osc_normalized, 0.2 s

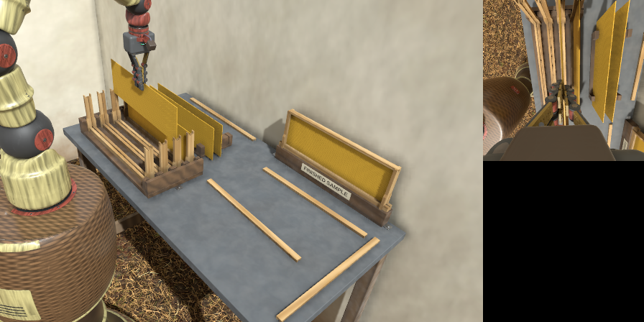R 514 -97 285, 2 3 -100, 80 -60 0, 2. Base. Camera -699 -638 895, 81 11 -58, 19 -98 8

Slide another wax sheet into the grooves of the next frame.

[0.006, 0.009, -0.060, -0.012, 0.011, 0.000, 1.00, 0.000, 0.000, 0.000]
